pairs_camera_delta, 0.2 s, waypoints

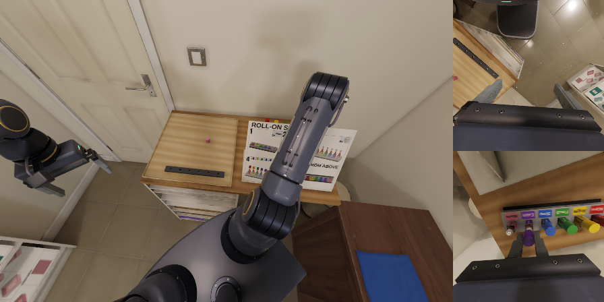R 413 -138 854, 2 53 85, -95 -26 19, 22. L -391 80 451, 0 57 82, -82 47 -33, 110. Base. Head -35 55. Camera 740, 0 -57 -82

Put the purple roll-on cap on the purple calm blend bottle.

R: position x=-2 y=+0 z=-1 grip=-22 | L: position x=+0 y=+0 z=+0 rotation rx=+0.1 ry=+0.0 rz=+0.0
